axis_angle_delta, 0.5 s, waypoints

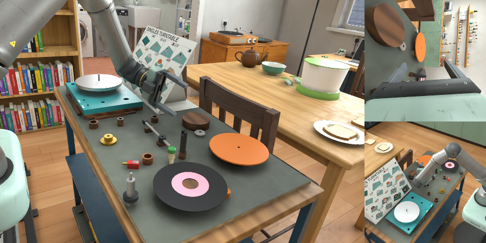R 588 62 931, 44 -86 -28, 15 -23 96, 99. Base. Camera 155 -609 1249, 51 74 -44, 85 -53 8

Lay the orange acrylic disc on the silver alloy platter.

position: 7.1 -10.4 -1.4; rotation: 0.35 0.03 -0.93 15.4; gripper: 10.9
base: 0.0 0.0 0.0
